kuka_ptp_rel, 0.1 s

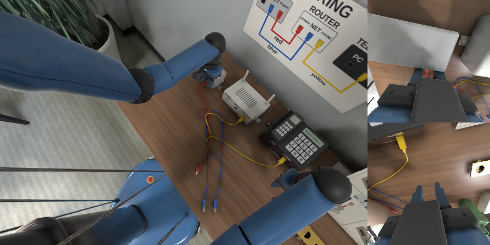R joints 3 6 98 0 -104 -4, 471 -240 103, 0 0 -100, 1 -100 0, 33. L joints 5 24 62 0 -86 -4, 572 260 44, 0 0 -100, 1 -100 0, 29. Torso joints 761. Base. Camera 199 -70 754, 22 30 -93, 81 -59 0

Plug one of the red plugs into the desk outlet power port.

L: PTP_REL {A1 0.03, A2 -0.10, A3 0.11, A4 0.00, A5 -0.02, A6 -0.03}
L: GRIP(32.5)
